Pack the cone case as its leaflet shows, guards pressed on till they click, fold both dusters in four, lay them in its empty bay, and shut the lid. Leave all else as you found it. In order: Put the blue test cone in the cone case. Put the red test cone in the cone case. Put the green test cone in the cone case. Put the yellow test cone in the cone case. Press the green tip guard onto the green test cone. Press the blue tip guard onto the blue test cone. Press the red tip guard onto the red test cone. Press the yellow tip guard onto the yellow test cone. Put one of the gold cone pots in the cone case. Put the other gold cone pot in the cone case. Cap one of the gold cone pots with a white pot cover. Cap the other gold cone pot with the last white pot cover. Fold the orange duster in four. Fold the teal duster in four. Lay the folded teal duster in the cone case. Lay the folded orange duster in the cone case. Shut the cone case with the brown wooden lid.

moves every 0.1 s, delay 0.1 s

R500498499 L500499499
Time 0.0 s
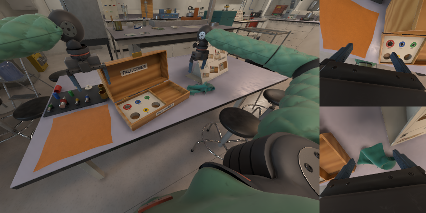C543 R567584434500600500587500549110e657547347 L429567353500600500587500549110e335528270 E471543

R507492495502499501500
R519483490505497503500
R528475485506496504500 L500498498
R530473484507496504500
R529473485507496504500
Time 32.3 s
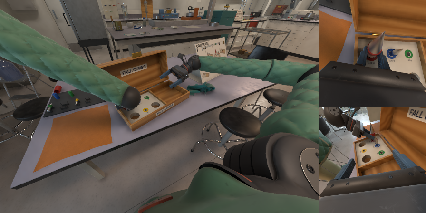C543 R509581388417536457454500589110e660550343 L454601362465570563587500549028e386477294 E471543

hold
L500498498
L500499498
L500500499
L500501499
hold
L500499498
hold
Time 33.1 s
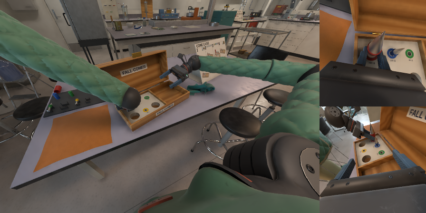C543 R509581388417536457454500589110e660550343 L454602362465570562587500549028e386478295 E471543

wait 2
L500499499
L500500499
L500501499
L500500499e504503504
L500500499e504503504
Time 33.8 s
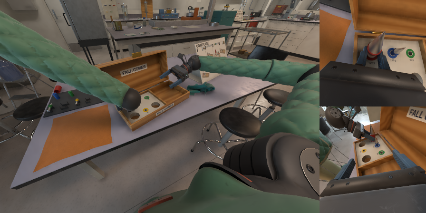C543 R509581388417536457454500589110e660550343 L454603362465570562587500549028e387479296 E471543

L500500498e503504504
Le501504504
hold
hold
L499499499500500500515
hold
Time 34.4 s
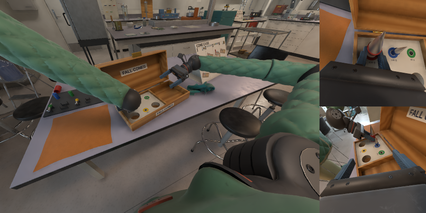C543 R509581388417536457454500589110e660550343 L454604362465570562587500549028e387479296 E471543

hold
hold
hold
hold
L504488492
L506476485e503486490
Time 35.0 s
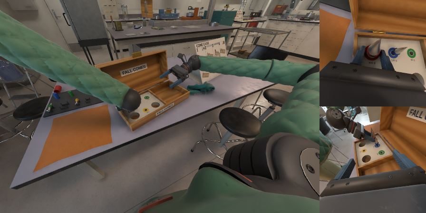C543 R509581388417536457454500589110e660550343 L455603361465570562587500549043e387478295 E471543

L503466478498500498500e495477478
L495463474494500496497e483477467
L481466476488500494500
L469474480484500492500
L460480484483500490500
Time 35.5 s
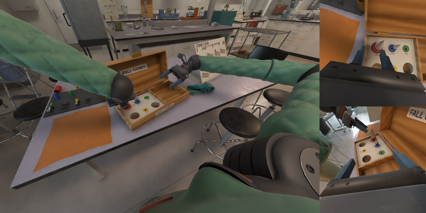C543 R509581388417536457454500589110e660550343 L449587351471580552587500549040e374468276 E471543

L457484486483500490500e451509456
L454488489483500491500e454514460
L451491493483500491500e457521465
L449496496483499491500
L448498497484499492500
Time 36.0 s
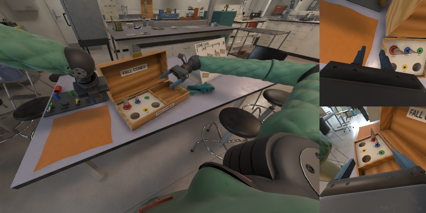C543 R509581389417536457454500589110e660550343 L426582347486596525587500549040e350476253 E471543

L448500498485500492500
L448500499486500492500e474528484
L449500499486500492500e480525489
L449499500485500493500
L448501502484500492500
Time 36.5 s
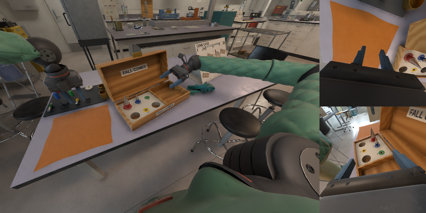C543 R510581389417536457454500589110e661550343 L399582346501600499587500549040e336489243 E471543

L449503504484501492500
L449504506484501492500e494523514
L451505508483501492500e499520522
L453506511483501492500e502521529
L452508512483502492500e503525533
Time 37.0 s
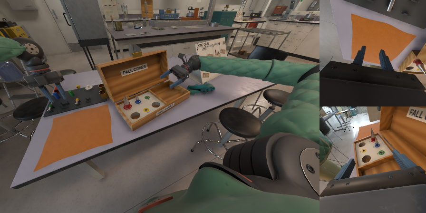C543 R510581389417536457454500589110e661550343 L374585350516594470588500547040e333501248 E471543

L454508513484502492500e506525537
L453509513483502492500e510526542
L454510514483502493500
L454513515484502493500
L460520515488501494500
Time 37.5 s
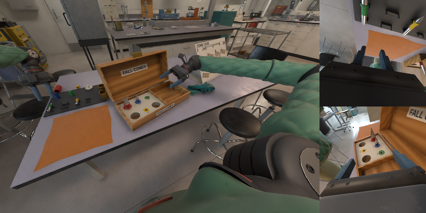C543 R510581388417536457454500589110e661550343 L350590358528578444590500544040e336514265 E471543

L467529513492501496500e515536541
L477531511495501499500
L486527509
L493517505
hold
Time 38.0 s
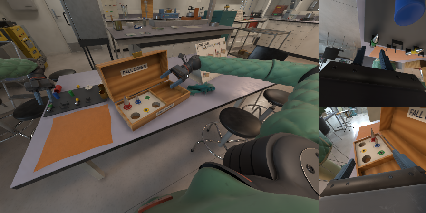C543 R510581388417536457454500589110e661550342 L339604363531571437590500544040e340527277 E471543

hold
hold
L501503496501500500496
L503506493501500500493
L503507492
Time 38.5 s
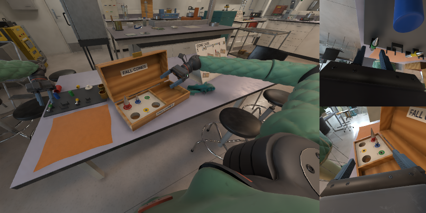C543 R510581388417536457454500589110e661550342 L339606362530572438590500544033e339527276 E471543

L504506493500500500497
L504507492
L503507492
L501503495
L501501497
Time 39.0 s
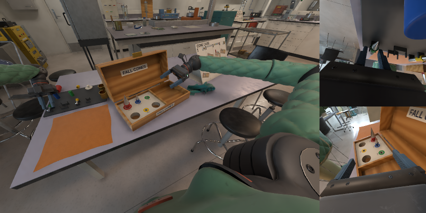C543 R510581388417536457454500589110e661550342 L341609359530572438590500544030e337528273 E471543

hold
L500499499500501500470
hold
hold
hold
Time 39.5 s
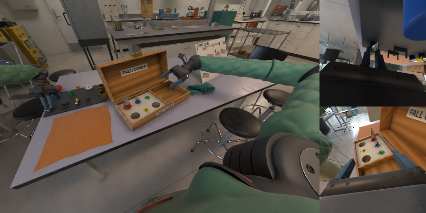C543 R510581388417536457454500589110e661550342 L341609359530572437590500543013e338528274 E471543

hold
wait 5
L500495499e506501509
L500492499
L500489499
L499488498
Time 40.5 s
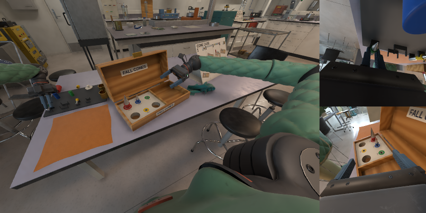C543 R510581388417536457454500589110e661550342 L341607359530572437590500543013e338526273 E471543

L500480496
L503473495501499500500
L511466492503499501500e500482492
L521464491506500503500e499476487
L534470490510500505500e497474482
